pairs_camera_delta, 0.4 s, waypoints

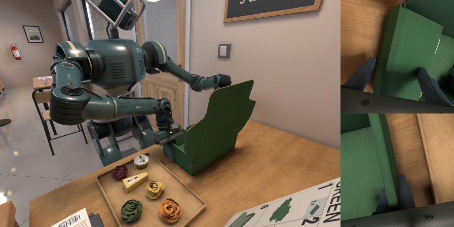R 13 176 639, 23 96 13, -79 26 -56, 9. L 216 58 743, -11 99 5, -75 -5 -66, 75. Base. Camera 1235, -2 -92 -40

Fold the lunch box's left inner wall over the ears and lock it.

R: position x=+0 y=-1 z=-1 rotation rx=-0.4 ry=+0.1 rz=+0.0 grip=-3 | L: position x=-9 y=+34 z=+9 rotation rx=-0.9 ry=+2.3 rz=-9.3 grip=-13 | base forward=+0 left=+0 turn_left=+0.0
